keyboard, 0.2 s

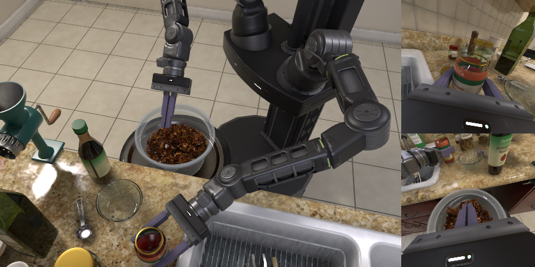R -102 754 617, -15 67 -72, -98 0 20, 3. L -121 749 231, -78 20 -59, -61 0 79, 71. Camera 810, 0 79 61, 100 0 0

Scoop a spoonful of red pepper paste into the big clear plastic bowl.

R> d13 w23 x3 L> w1 x10
